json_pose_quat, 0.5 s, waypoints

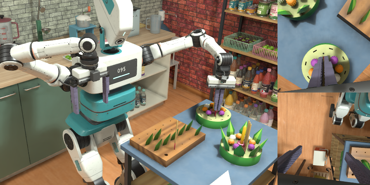R 303 -277 1107, 0 0 -100, 0 100 0, 128. L 472 357 943, 1 -1 -100, -67 -74 0, 5. Base. Camera 1262 -897 1752, -66 60 -46, 66 75 3
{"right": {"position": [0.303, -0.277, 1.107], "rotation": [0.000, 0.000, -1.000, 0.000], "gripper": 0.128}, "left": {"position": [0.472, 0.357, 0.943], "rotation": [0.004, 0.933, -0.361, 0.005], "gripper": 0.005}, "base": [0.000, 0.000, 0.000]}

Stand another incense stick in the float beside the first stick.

{"left": {"position": [0.472, 0.357, 0.942], "rotation": [0.005, 0.933, -0.361, 0.005], "gripper": 0.019}}
